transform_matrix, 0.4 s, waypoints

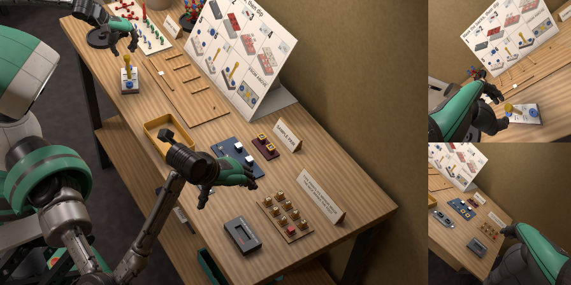R 365 -471 262, 0 0 -100, 100 0 0, 96, tips 15 -12 123, 21 106 124, 4 106 125, -13 107 122, -28 104 102. L 521 230 133, -1 0 -100, -100 6 1, 35, tips 15 -22 124, 24 -71 126, 6 -72 125, -10 -40 66, -21 -39 60. Base. Camera -129 -1064 1292, 41 52 -75, 79 -61 1
right matrix: 0.000 1.000 -0.001 0.365 1.000 0.000 -0.001 -0.471 -0.001 -0.001 -1.000 0.262; gripper: 0.096; thumb: 0.015 -0.012 0.123; index: 0.021 0.106 0.124; middle: 0.004 0.106 0.125; ring: -0.013 0.107 0.122; little: -0.028 0.104 0.102
left matrix: -0.060 -0.998 -0.012 0.521 -0.998 0.060 0.004 0.230 -0.003 0.012 -1.000 0.133; gripper: 0.035; thumb: 0.015 -0.022 0.124; index: 0.024 -0.071 0.126; middle: 0.006 -0.072 0.125; ring: -0.010 -0.040 0.066; little: -0.021 -0.039 0.060
base: 0.000 0.000 0.000

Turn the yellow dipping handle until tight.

right matrix: 0.000 1.000 0.000 0.365 1.000 0.000 0.000 -0.472 0.000 0.000 -1.000 0.262
left matrix: 0.737 -0.675 -0.007 0.519 -0.675 -0.737 0.006 0.227 -0.009 0.001 -1.000 0.134; index: 0.024 -0.072 0.126; middle: 0.006 -0.071 0.125
